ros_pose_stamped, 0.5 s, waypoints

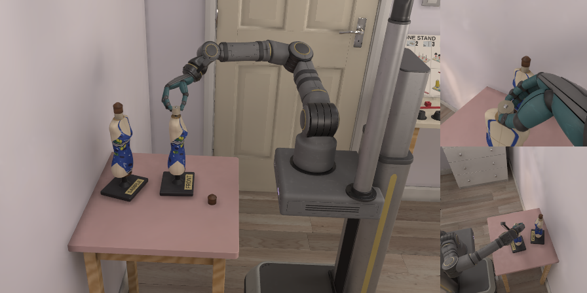R 507 4 1028, -6 67 -74, 99 11 1, 19, tips 13 21 104, 20 53 105, 6 52 105. Base. Camera 343 1286 1627, 1 -87 -50, -100 -3 3
pose: {position: {x: 0.5073, y: 0.0042, z: 1.0284}, orientation: {x: -0.621, y: -0.697, z: -0.243, w: 0.263}}
gripper: {position: 0.0189}
thumb: {thumb_x: 0.0132, thumb_y: 0.0207, thumb_z: 0.1043}
index: {index_x: 0.0199, index_y: 0.0528, index_z: 0.1052}
middle: {middle_x: 0.0060, middle_y: 0.0516, middle_z: 0.1053}
base: {forward: 0.0000, left: 0.0000, turn_left: 0.000}

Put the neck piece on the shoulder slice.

pose: {position: {x: 0.5074, y: 0.0050, z: 1.0164}, orientation: {x: -0.621, y: -0.697, z: -0.243, w: 0.263}}
gripper: {position: 0.0047}
thumb: {thumb_x: 0.0141, thumb_y: 0.0349, thumb_z: 0.1007}
index: {index_x: 0.0188, index_y: 0.0461, index_z: 0.1032}
middle: {middle_x: 0.0055, middle_y: 0.0448, middle_z: 0.1023}
base: {forward: 0.0002, left: 0.0001, turn_left: -0.001}
